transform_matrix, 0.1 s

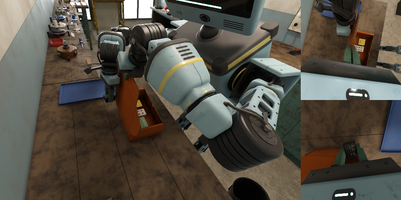R 526 -96 110, 13 8 -99, 12 -99 -7, 33. L 466 5 267, 9 -55 -83, -99 2 -13, 2. Base. Camera 622 481 574, -37 -68 -64, -90 42 7
right matrix: 0.985 0.119 0.128 0.526 0.109 -0.990 0.085 -0.096 0.137 -0.070 -0.988 0.110; gripper: 0.033
left matrix: -0.088 -0.992 0.093 0.466 -0.838 0.023 -0.546 0.005 0.539 -0.126 -0.833 0.267; gripper: 0.002
base: 0.000 0.000 0.000

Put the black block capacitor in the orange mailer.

right matrix: 0.988 0.120 0.095 0.525 0.110 -0.988 0.110 -0.087 0.107 -0.098 -0.989 0.111; gripper: 0.031
left matrix: -0.081 -0.994 0.079 0.467 -0.846 0.026 -0.532 0.004 0.526 -0.109 -0.843 0.250; gripper: 0.000
base: 0.000 0.000 -0.001
